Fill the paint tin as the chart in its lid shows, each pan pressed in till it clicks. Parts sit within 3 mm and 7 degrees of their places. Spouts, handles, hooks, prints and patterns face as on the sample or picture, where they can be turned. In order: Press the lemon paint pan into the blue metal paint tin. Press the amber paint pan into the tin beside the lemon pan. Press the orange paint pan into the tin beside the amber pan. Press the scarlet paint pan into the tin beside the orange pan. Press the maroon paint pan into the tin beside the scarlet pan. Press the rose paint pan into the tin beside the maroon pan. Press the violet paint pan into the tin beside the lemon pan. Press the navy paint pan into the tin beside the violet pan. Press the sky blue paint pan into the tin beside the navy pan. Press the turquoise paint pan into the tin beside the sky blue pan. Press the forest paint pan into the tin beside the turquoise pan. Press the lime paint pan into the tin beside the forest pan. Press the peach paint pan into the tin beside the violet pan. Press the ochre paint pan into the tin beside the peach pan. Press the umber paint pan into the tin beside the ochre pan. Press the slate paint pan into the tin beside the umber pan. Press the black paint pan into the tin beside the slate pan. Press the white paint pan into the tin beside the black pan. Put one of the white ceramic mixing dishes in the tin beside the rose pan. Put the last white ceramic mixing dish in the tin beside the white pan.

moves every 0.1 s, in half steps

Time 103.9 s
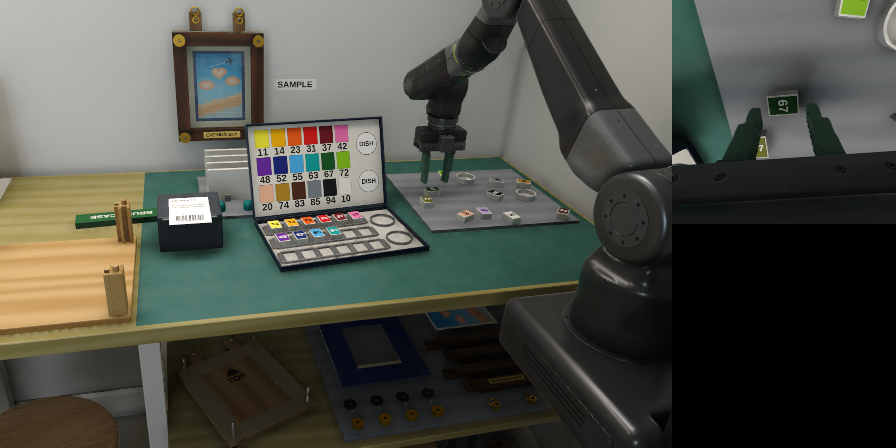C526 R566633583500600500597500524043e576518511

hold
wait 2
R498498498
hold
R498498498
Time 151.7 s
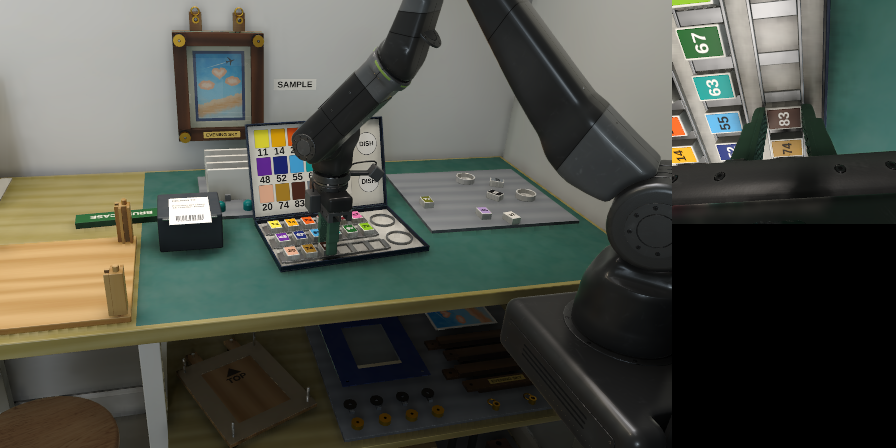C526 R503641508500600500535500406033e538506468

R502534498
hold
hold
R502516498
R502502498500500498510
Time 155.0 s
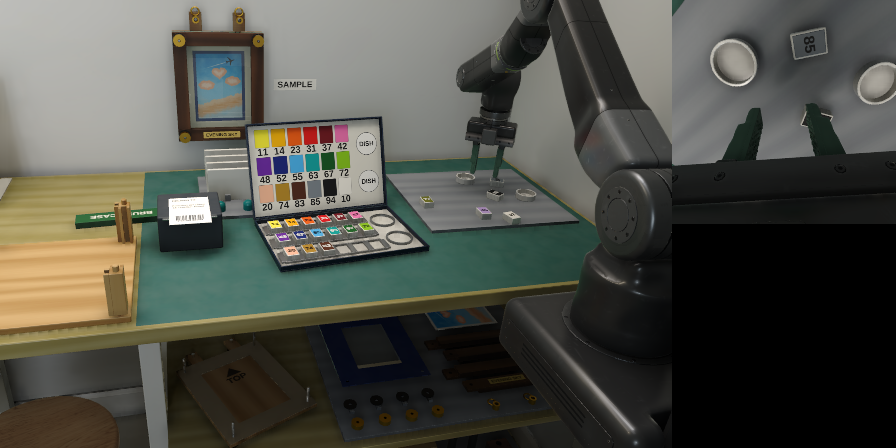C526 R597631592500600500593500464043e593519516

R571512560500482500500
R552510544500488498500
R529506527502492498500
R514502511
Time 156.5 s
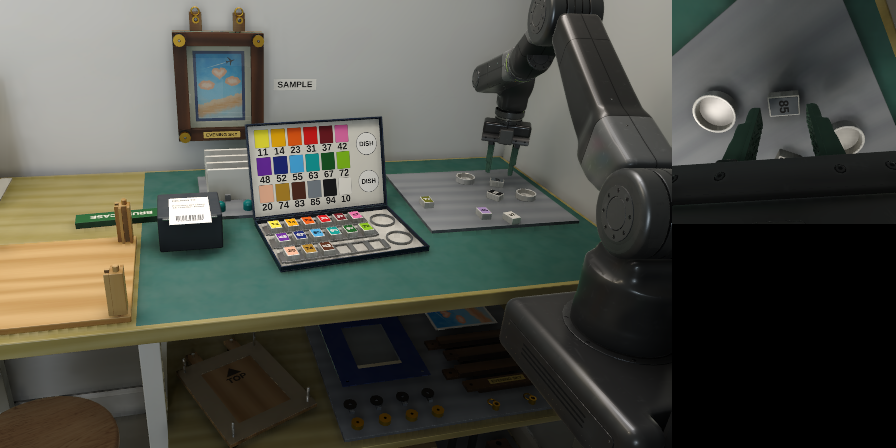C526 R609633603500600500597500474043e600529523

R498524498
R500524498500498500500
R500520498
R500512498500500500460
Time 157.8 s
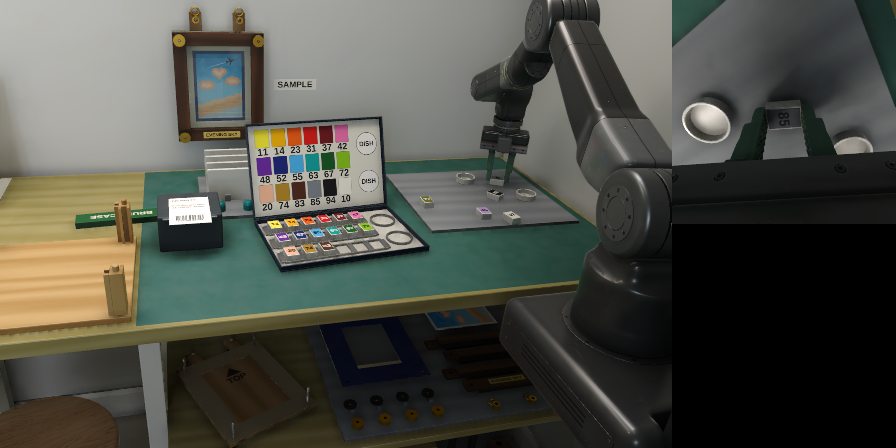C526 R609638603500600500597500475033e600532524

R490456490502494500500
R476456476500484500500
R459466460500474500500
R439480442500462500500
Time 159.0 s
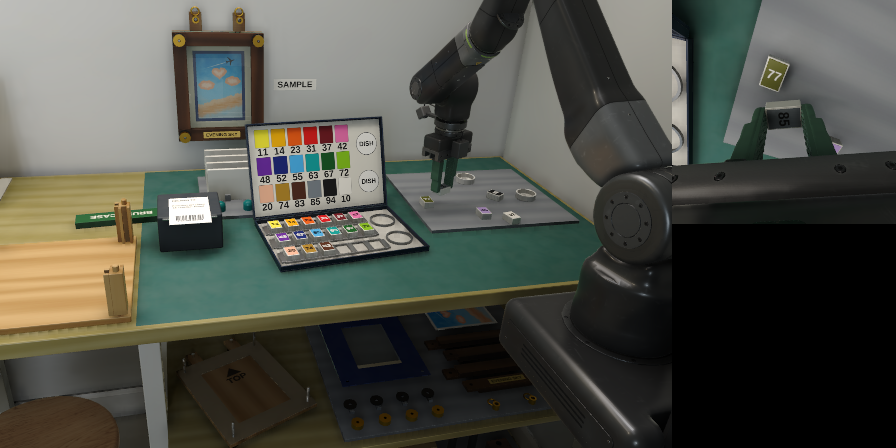C526 R564629561500600500573499568033e576504499

R412498415500444502500
R412498415500444500500
R412498415498444500500
R414498416498444500500
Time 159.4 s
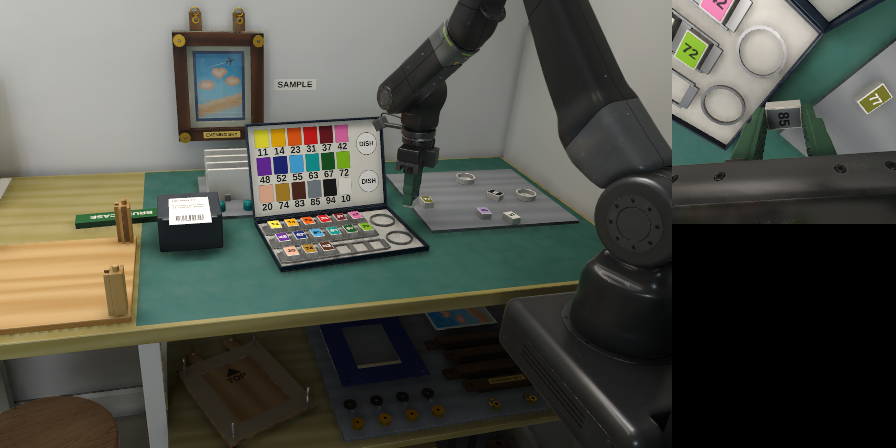C526 R546629545500600500542500591033e565499488

R414500416500444502500
R412504415500444502500
R414508416500444500500
R417514419500446500500
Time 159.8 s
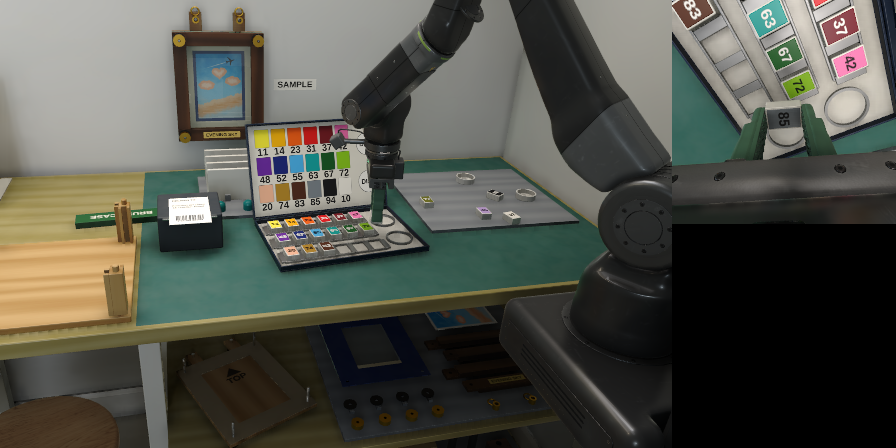C526 R524631524501600501495500600033e554498477

R422518426500450502500
R435518439498458502500
R453516453498468502500
R473510472500482502500
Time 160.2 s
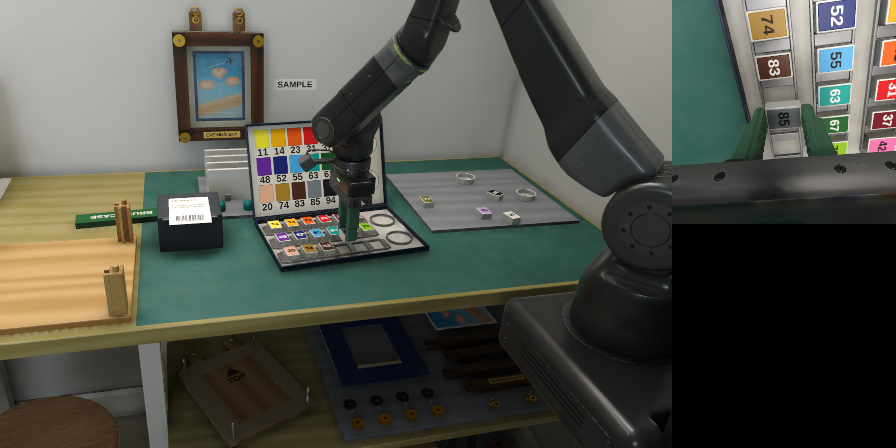C526 R511635512500600500466500594033e545501470

R488504487500492500500
hold
R502498498
hold
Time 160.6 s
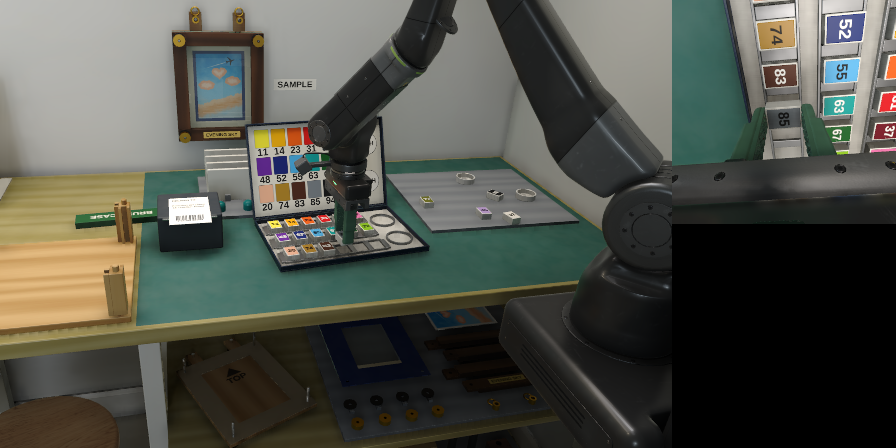C526 R510635511501600500465501593033e544501469

R502498498
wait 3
R504498499
hold
R504498501
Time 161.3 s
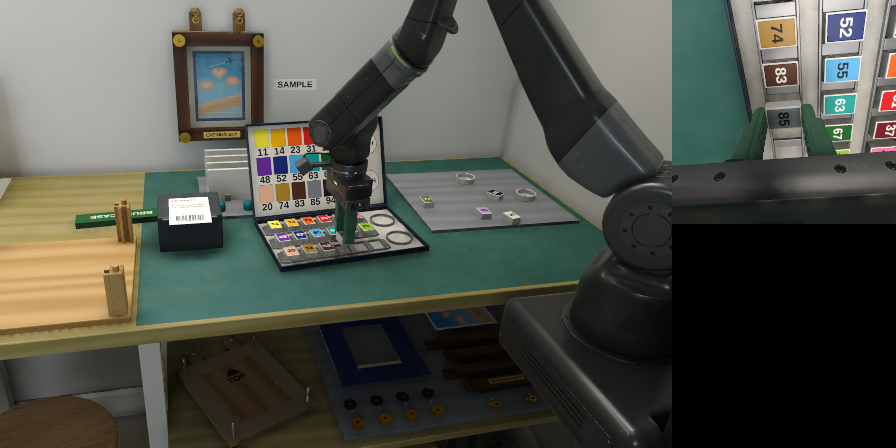C526 R511635511500600500465501594033e544501469

hold
R502498498
R502502498
R500506498
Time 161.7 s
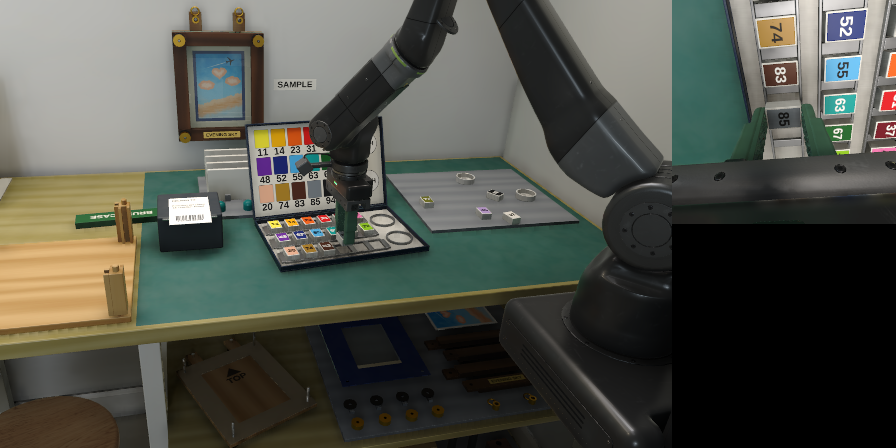C526 R511636511501600500465501594033e544501469

R500510498
R500514498
R502516498
R502514498
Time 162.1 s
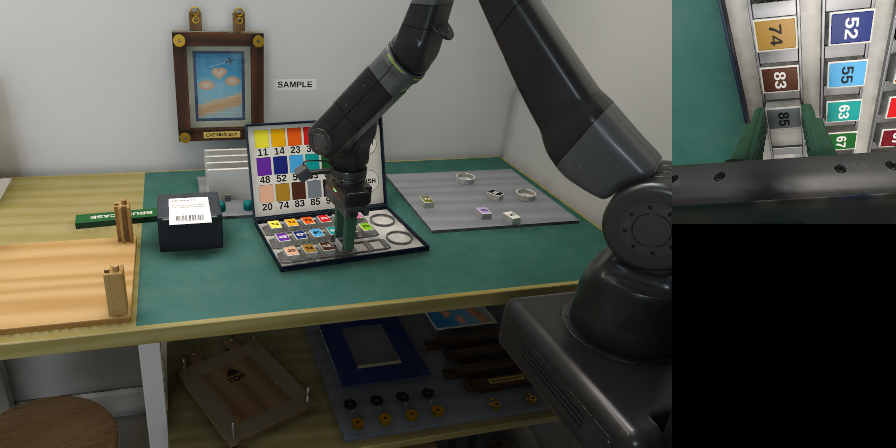C526 R511639511501600500465501594033e542503470

R502514498
R502516498
R502522498
R502530498
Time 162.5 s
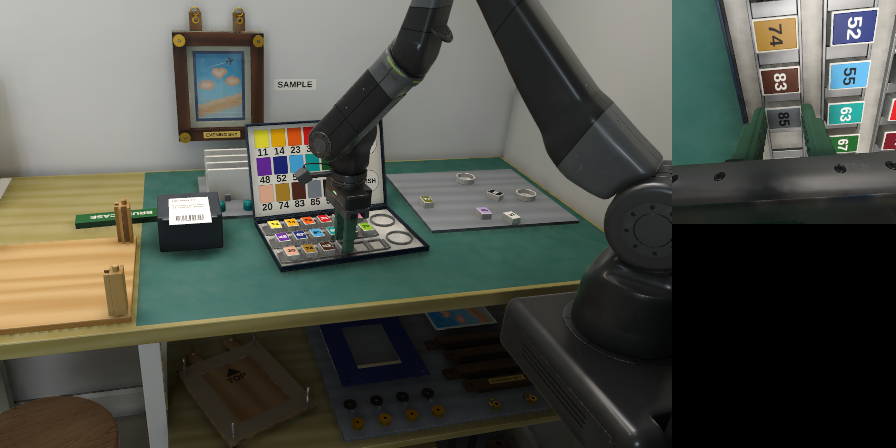C526 R511640511500600500465500594033e541504471

R502534498500500500500
hold
hold
R502516500
R502502500500500500510
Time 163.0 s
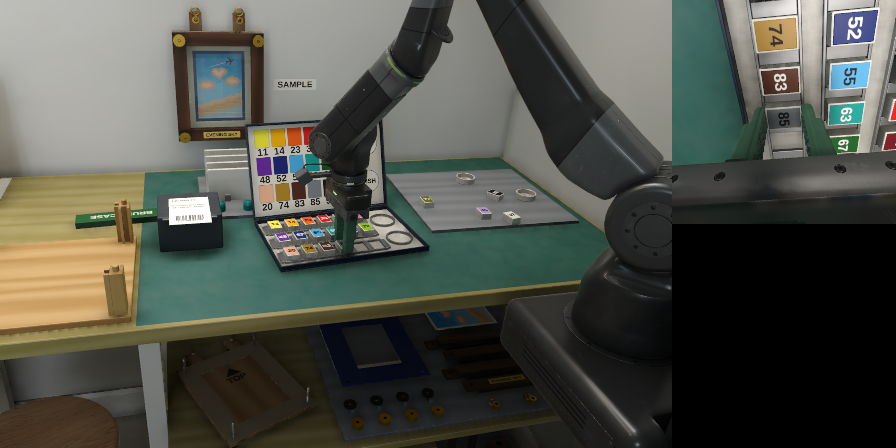C526 R511641511500600500465500594033e541505471

R502500498
hold
R502498500
hold
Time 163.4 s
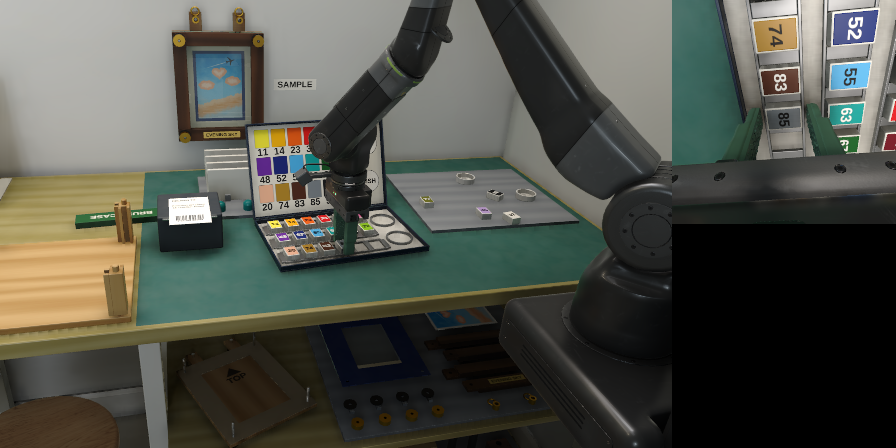C526 R511641511500600500465500594043e541504470

R502498498
hold
R502492498
R504484499
R506468501500504500500
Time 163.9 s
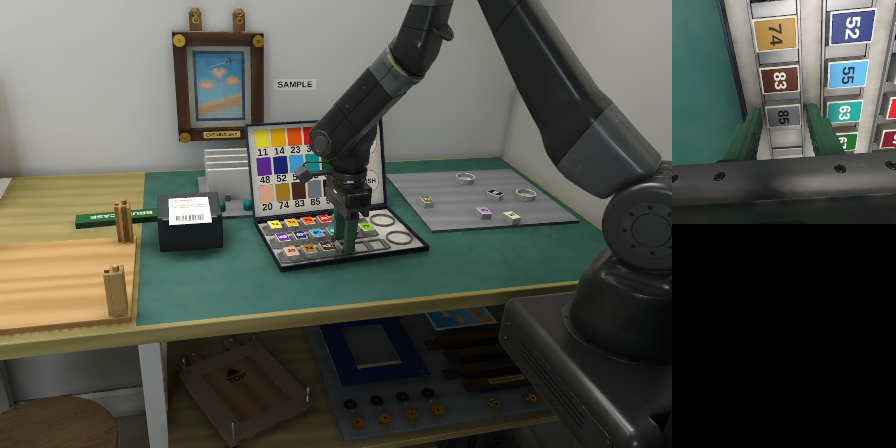C526 R511639511500600500465500594043e542503470

R513456507500508500500
R530456521500522500500
R550464535500540500500
R572478553500558500500
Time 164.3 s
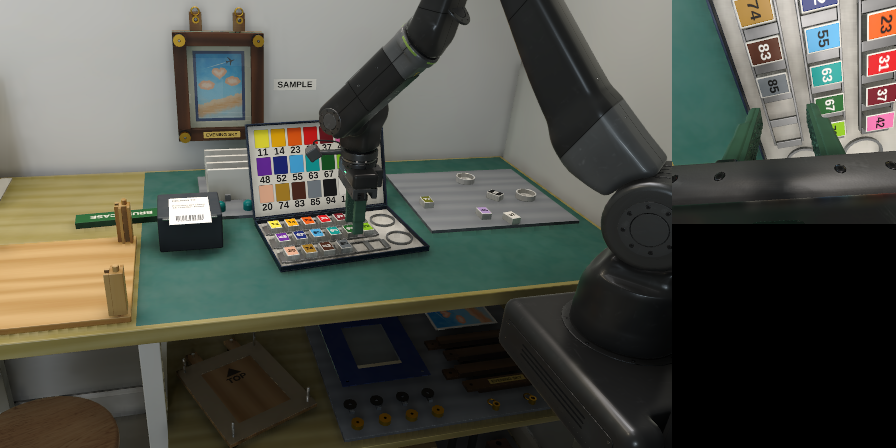C526 R517630516500600500482500598043e549498470

R590490567500572500500
R598498577500582500500
R603498580500586500500
R606498578500588500500
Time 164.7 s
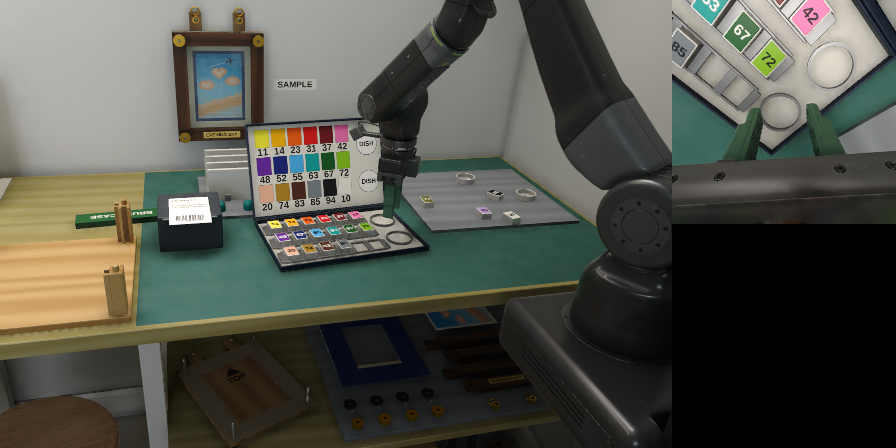C526 R538629532500600499541501591043e561497481

R606498578502588500500
R606500578502586498500
R606500578500586498500
R606500578500586500500
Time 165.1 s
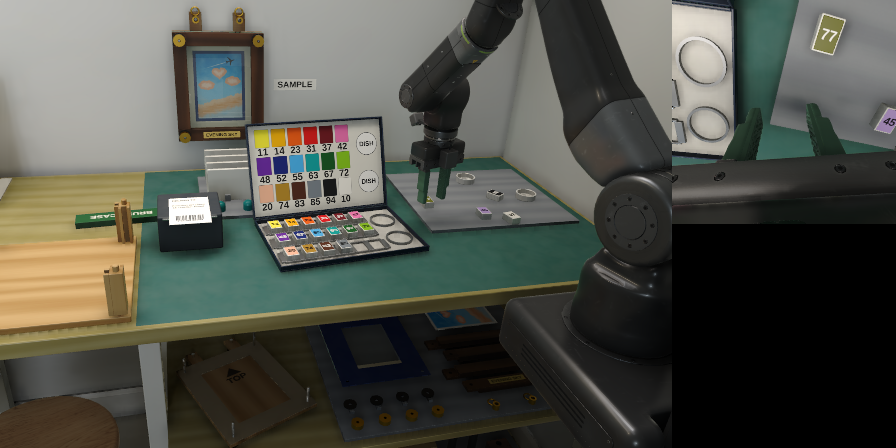C526 R558629547500600500585500553043e573499492

R605498580500588500500
R605500580500588498500
R604504578500586498500
R600510575502584500500
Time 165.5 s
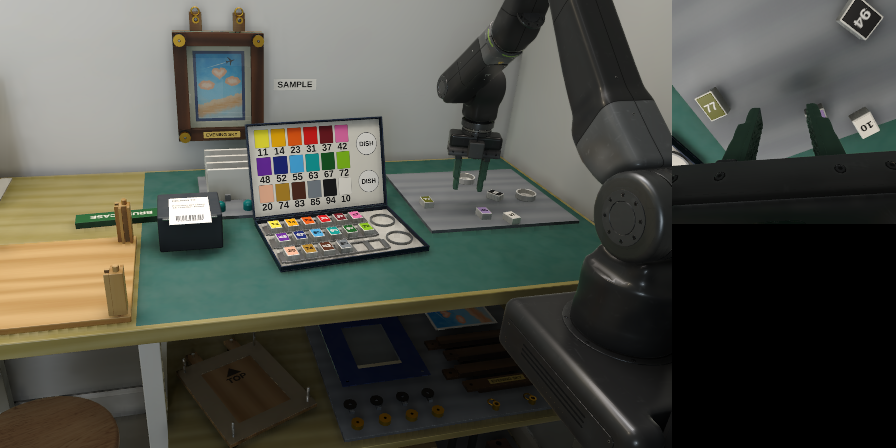C526 R584630567500600499598500481043e586504503

R593512571502578500500
R576512557500564498500
R557510541500548498500
R534506524502528500500
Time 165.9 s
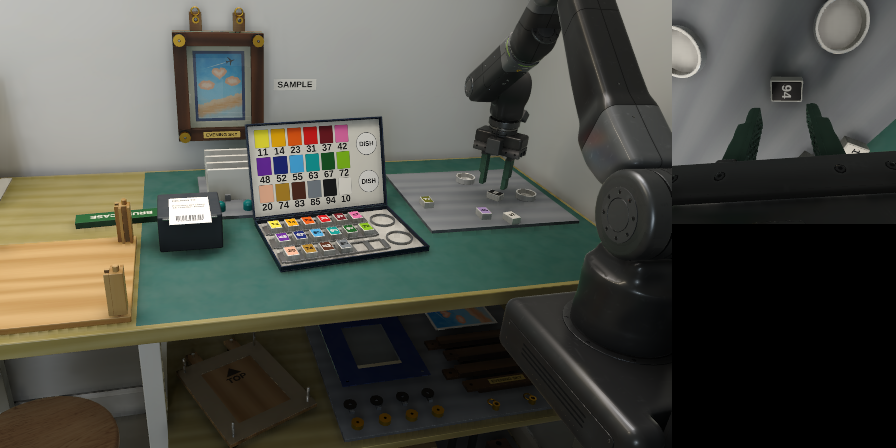C526 R600633580500600499579500439043e595512512

R516502510502512500500
R503500503500504498500
hold
R498498498500500500500
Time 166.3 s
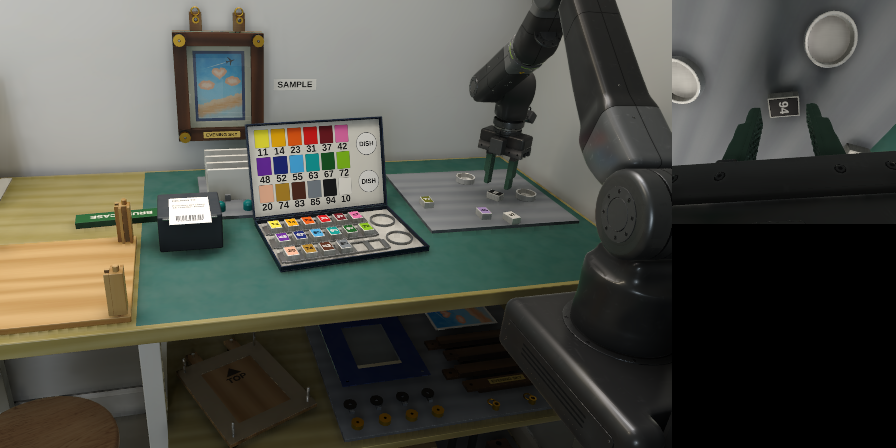C526 R603633582500600500573500432043e596513513

hold
R500500498
R500506498
R500514498500498500500
R498522498
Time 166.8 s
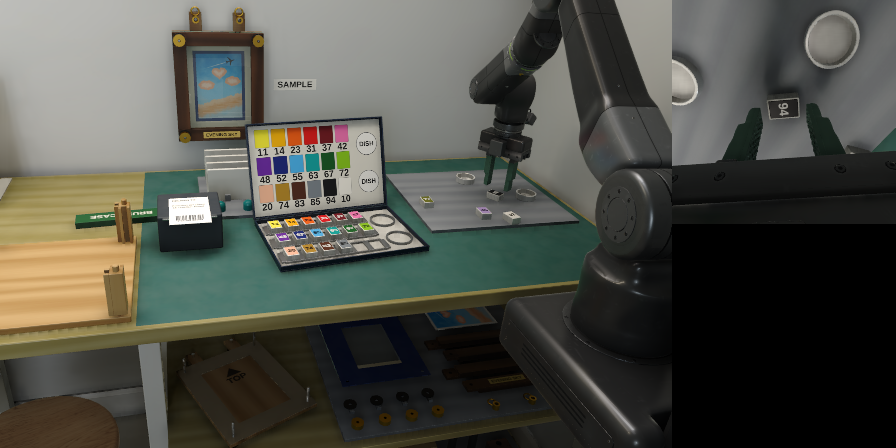C526 R603634582500600500573500432043e596514513

R498526498
R500520498
R500512498502500500460
R500504498502500500460
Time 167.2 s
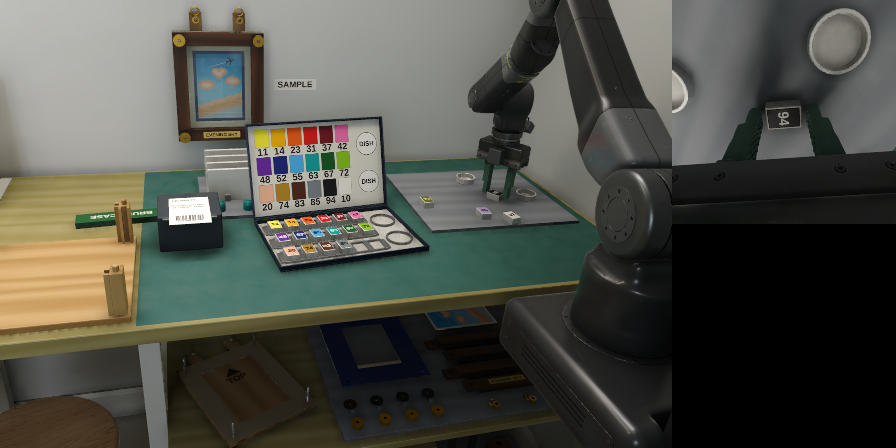C526 R603639582500600500573500432043e596517515

R500500498500500500460
hold
hold
R498498498500500500490
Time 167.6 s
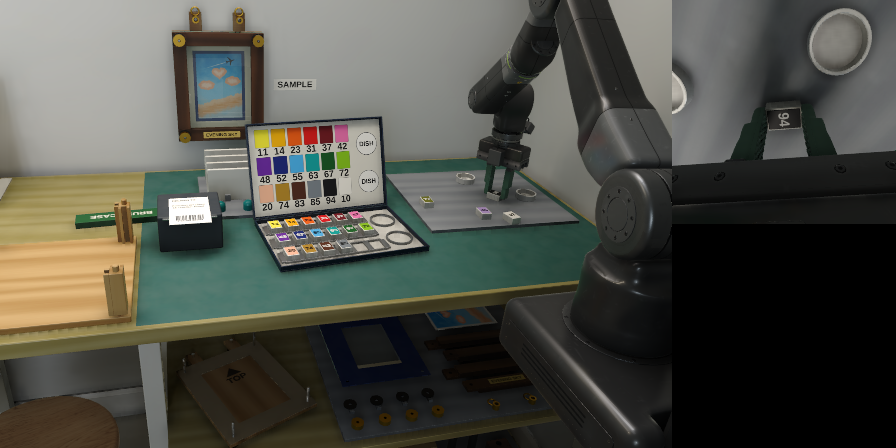C526 R603640582500600500573500432033e596517515

R498496498500500500490
R500492498500500500490
R500486498
R497470495500496500500
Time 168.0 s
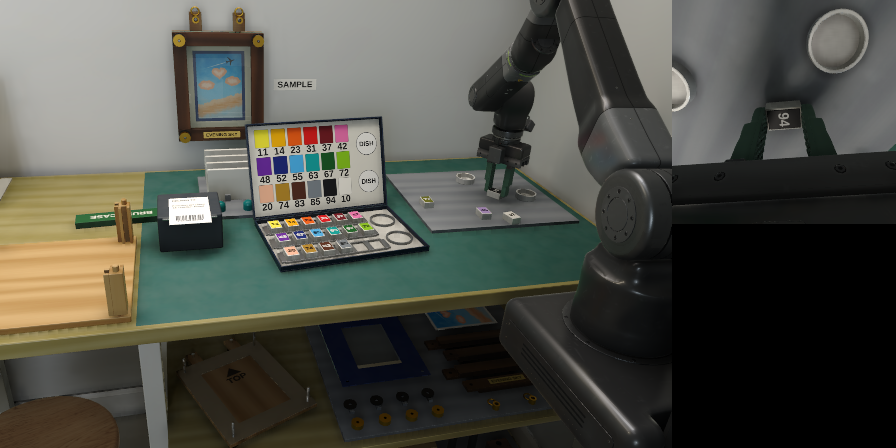C526 R603638582500600500573500432033e596516515

R490458490500492500500
R474458478500478500500
R457466464500460500500
R434478445500442500500
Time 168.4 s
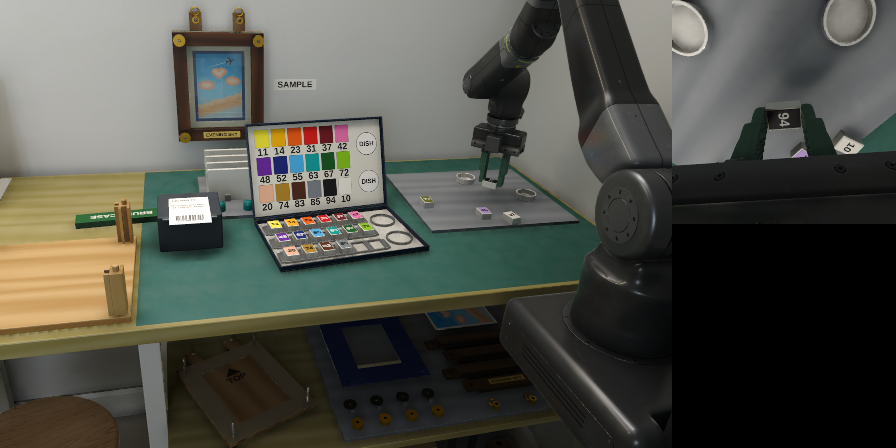C526 R598630578500600500584500446033e593509509

R418490433500428500500
R410498425500418500500
R406500422500414500500
R406498422500414500500
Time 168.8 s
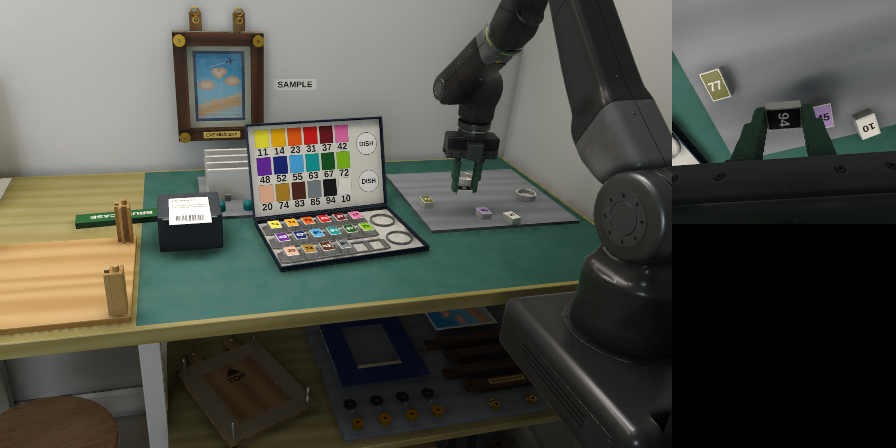C526 R576629560500600500599500512033e583502500

R406498422500414500500
R406498422498414500500
R407500420498412500500
R406500422500412502500
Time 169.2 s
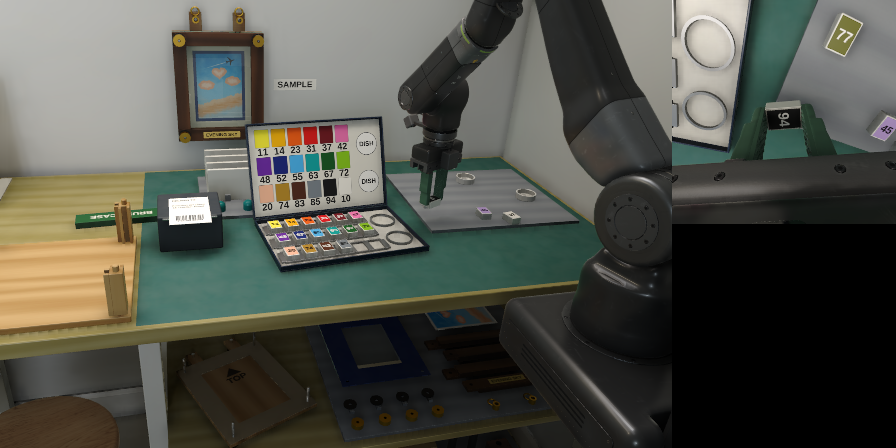C526 R555629543501600500570499571033e571498489

R407500420500414502500
R406502422500414502500
R406506422500414500500
R412514426500416500500
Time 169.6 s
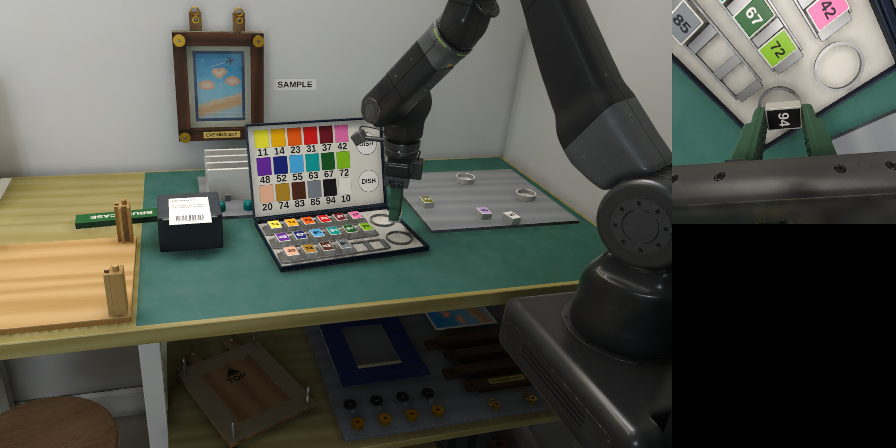C526 R537630528501600500520499598033e559496479

R417520431498422502500
R433520442498436502500
R450516456500452500500
R471508473500472500500
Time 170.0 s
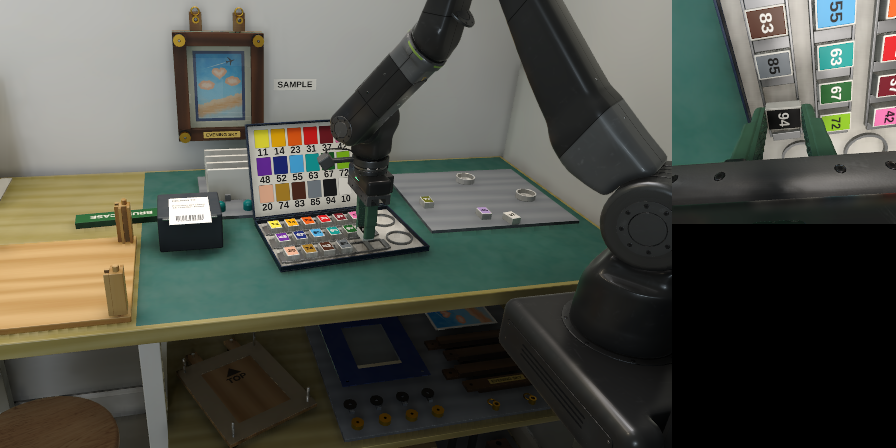C526 R520635515501600500468500595033e549499472

R488502487500488502500
R499500496500496502500
hold
hold
R500504500
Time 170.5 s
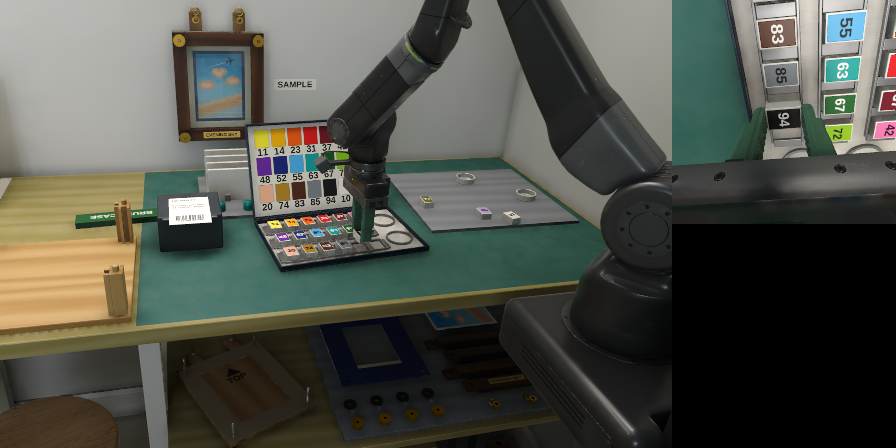C526 R519635514500600500465500594033e548499472

R500510498
R502514498
R502514498
R502514498
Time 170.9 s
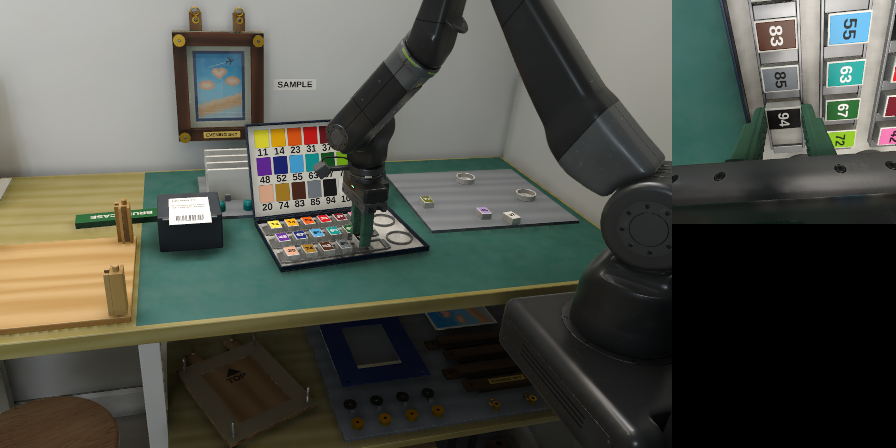C526 R519639514500600500465500594033e546501473

R502514498
R502516498
R502518498
R502526498
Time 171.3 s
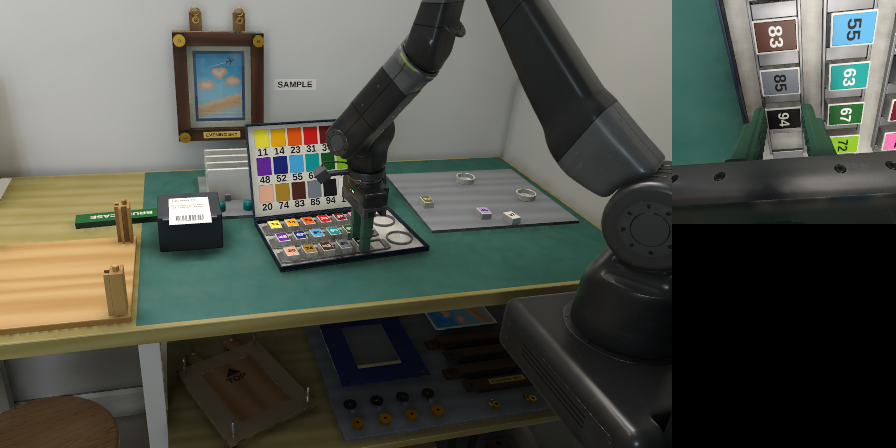C526 R519640514500600500465500594033e545503474

R502532498
R502532498
hold
hold
R502516498
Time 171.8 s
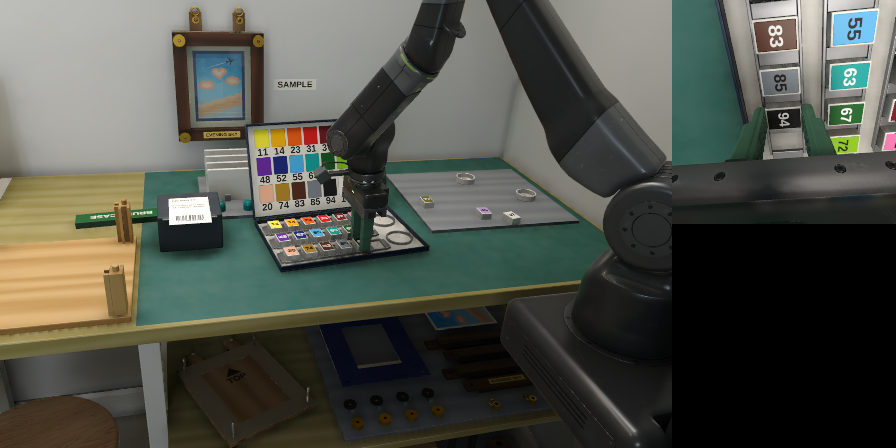C526 R519641514500600500465500594033e545503474

R502502498500500500510
R502500498
R502498498
hold
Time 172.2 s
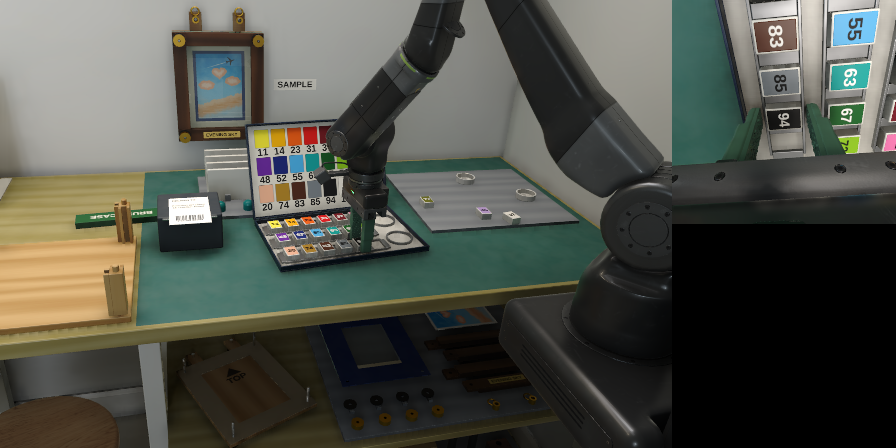C526 R519641514500600500465500594043e545503473

hold
R502492498
R502484498
R506468501
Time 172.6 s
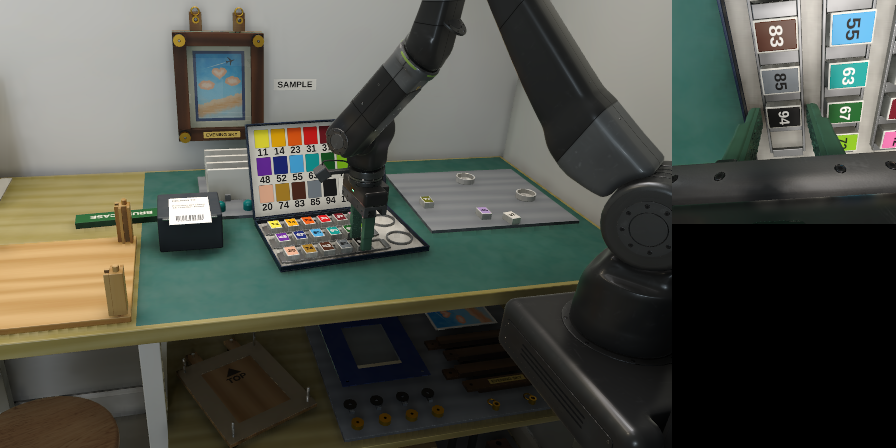C526 R519639514500600500465500594043e546502473

R513456505
R530454511
R551464521500498500500
R577478533500496500500
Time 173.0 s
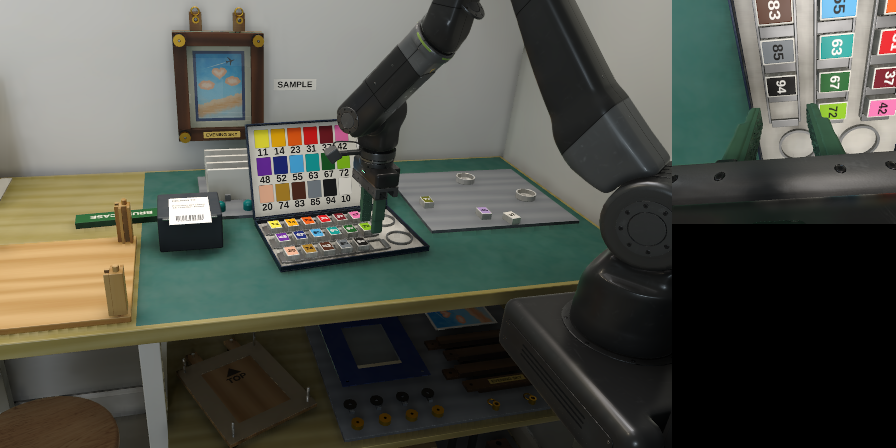C526 R523631516500600500465500593043e553495472

R598492540500496500500
R607498544500496500500
R611498547
R613498547500496498500
